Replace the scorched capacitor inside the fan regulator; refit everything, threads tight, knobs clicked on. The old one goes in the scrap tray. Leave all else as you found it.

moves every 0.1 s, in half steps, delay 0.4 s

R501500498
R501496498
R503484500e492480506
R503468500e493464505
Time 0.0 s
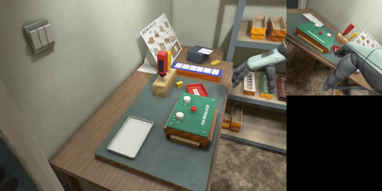C537 R608622419500600500410500544115t519487648i527625649m505626650r484626645e652615341

R501456498e492454506
R503452497e492454509
R501454498e492454509
R503458500e492456506
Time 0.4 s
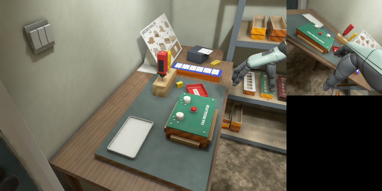C537 R608619419500600500410500544115t519487648i527625649m505626650r484626645e652614341

R503464500e493458505
R503466497e492458504
R503462497e492458504
R501462498e493456505
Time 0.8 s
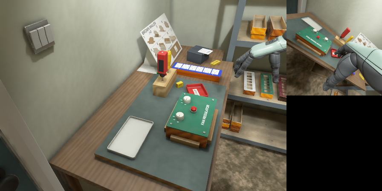C537 R608608419500600500410500544115t519487648i527625649m505626650r484626645e652604342

R503472500e493458499
R503488500e493474499
hold
hold
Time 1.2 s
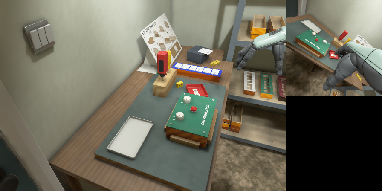C537 R608600419500600500410500544115t519487648i527625649m505626650r484626645e652595341

hold
hold
hold
hold
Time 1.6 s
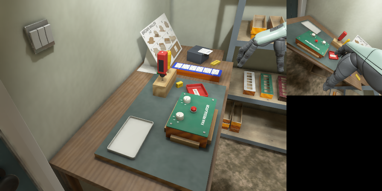C537 R608597419500600500410500544115t519487648i527625649m505626650r484626645e652590340

Ri501500500m501500500r500482501
Ri503500500m502500500r500449490
Rm503500500r502427457
Rr503445438
Rr503477448
hold
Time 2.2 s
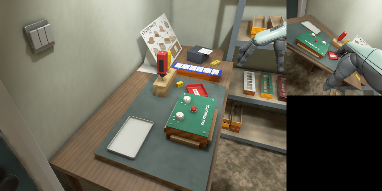C537 R608597419500600500410500544115t519487648i528625649m506626650r484614646e652590341

hold
R469502497t500501500i500496501m500499500r500500498
R430502496t500504501i500493501m500496500
R406504494t500507501i500490500m500492500
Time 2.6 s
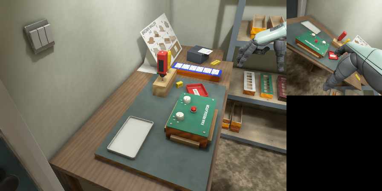C537 R608597419500600500410500544115t519487647i530625649m508626650r487548583e652590341

R396504490502498501500t500509501i501490500m500490500
R393504487t500511500i501490500m500489500
R395504484t500511500i500490500m500489500
R395504482t500511500i500490500m500489500
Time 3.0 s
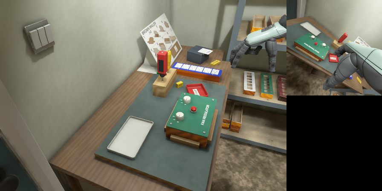C537 R598597419501600500410501544113t520489648i530619650m508623650r487548580e649590341

R393506478500498503500t500510500i500490500m500489500
R394506473t500511500i500490500m500489500
R395508469t500511500i500489500m500489500
R398506466t500510500i500494500m500489500
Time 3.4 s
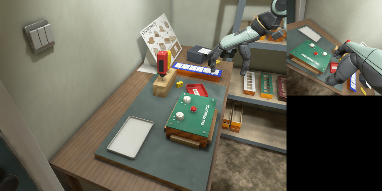C537 R574598416501600500410501544085t520503649i531605650m508609650r487548580e638588342

R404508465502498501500t500510500i500495500m500495500
R420506471t500502500i500496500m500495500
R443504478t500502500m500497500
R472502487t500503500
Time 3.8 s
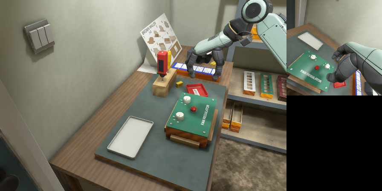C537 R549600411500600499410501543058t520516649i531592650m508595650r487548580e627584341

Rt501517497i499492499m500492498r500500497
Rt500502500i500499500m500499500r499500500
Ri500501500r500500501
hold
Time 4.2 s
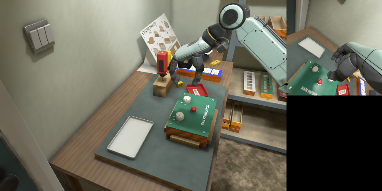C537 R533601405501600500409501542047t520522649i531588650m508589650r487548580e618581340

Ri500502500
Rm500501500
R504500498
hold
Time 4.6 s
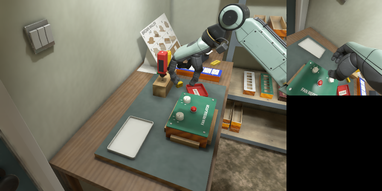C537 R533601405500600500409500542041t520526649i531586650m508587650r487548580e618581340

hold
hold
R503500497
R501500496 B500500499
R501500496 B500500497
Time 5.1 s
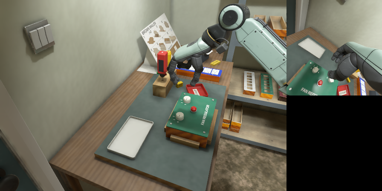C537 R533601405500600500409500542044t520525649i531587650m508588650r487548580e618581340

R501500493 B501500495
R499502492500498500500 B501500493
R498502490 B501500492
R495500488500498500500 B501500491
R491498482500496500500 B501500490
R491498479 B501500488
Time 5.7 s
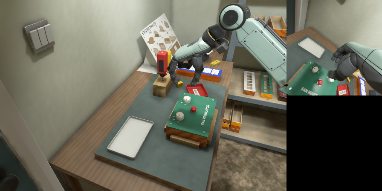C537 R534601405500600500410500543044t520525649i531587650m508588650r487548580e619582340

R488500477500496500500 B502500487
R488502474499494502500 B502500486
R485500471499494502500 B502500485
R483500470500496500500 B502500483
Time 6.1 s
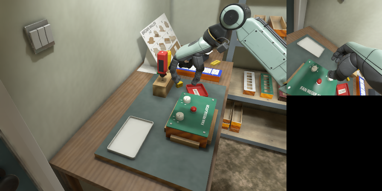C537 R535601407500600500410500543044t520525649i531587650m508588650r487548580e619582340

R482500466500494500500 B502500482
R479500463500494500500 B502500482
R477500462500494500500 B503500481
R477502459500492500500 B503500480
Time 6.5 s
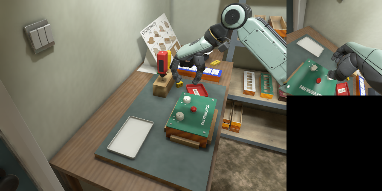C537 R536601408500600500410500544044t520525649i531587650m508588650r487548580e620582341

R475502458500492500500 B503500478
R475500455500492500500 B502500478
R474500454499492502500 B502500478
R472500453499492502500 B503500477
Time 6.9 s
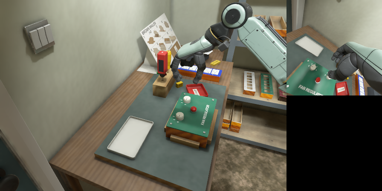C537 R536601409500600500411500545044t520525649i531587650m508588650r487548580e620583342

R470500451500490500500 B503500476
R469500453500490500500 B503500476
R469500450500490500500 B503500477
R469500447500490500500 B503500477
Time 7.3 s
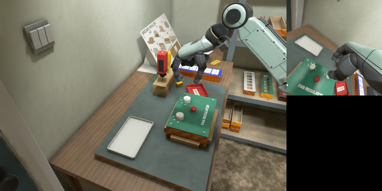C537 R537601409500600500411500545044t520525649i531587650m508588650r487548580e620584343

R469500447499490502500 B503500476
R467500449499492502500 B503500476
R469502450500492500500 B503500476
R469502450500490500500 B503500476
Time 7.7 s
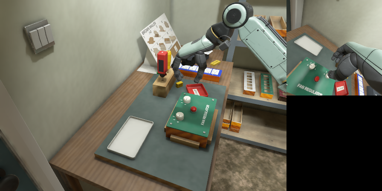C537 R538601410500600500411500545044t520525649i531587650m508588650r487548580e621584344

R467500449500490500500 B503500477
R467500449500490500500 B503500478
R469500450499490502500 B503500478
R470500451499492502500 B503500478
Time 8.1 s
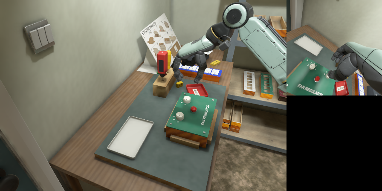C537 R538601410500600500411500546044t520525649i531587650m508588650r487548580e621585344

R471500454500492500500 B503500479
R472500455500490500500 B502500480
R472500455499490502500 B502500481
R474500457500492503500 B502500482
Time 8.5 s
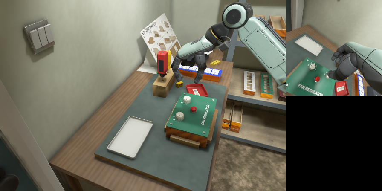C537 R537601410500600500411500545044t520525649i531587650m508588650r487548580e621586345

R475500458502494501500 B502500483
R476500461500494500500 B502500484
R479500463500492500500 B502500484
R480502468500494500500 B501500485
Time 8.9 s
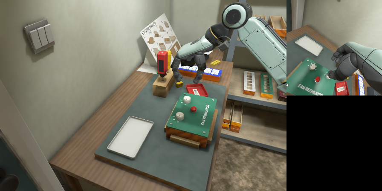C537 R537601409500600500410500545044t520525649i531587650m508588650r487548580e621586346

R483502470500494500500 B501500486
R485500471500494500500 B500500487
R486500473499496502500 B500500489
R487500476499496502500 B500500491
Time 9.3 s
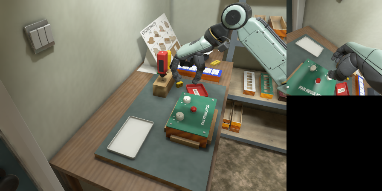C537 R536601408500600501410499544044t520525649i531587650m508588650r487548580e621587346

R487500478500496500500 B500500492
R489500482500496500500 B500500494
R493500484 B500500496
R495500485500498500500
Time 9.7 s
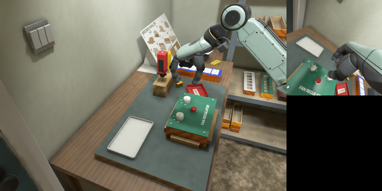C537 R535601407500600500410500544044t520525649i531587650m508588650r487548580e621587346

R496500489500498500500 B501500499
R496500492
R499500492 B502500498
R501500490500498500500 B503500497
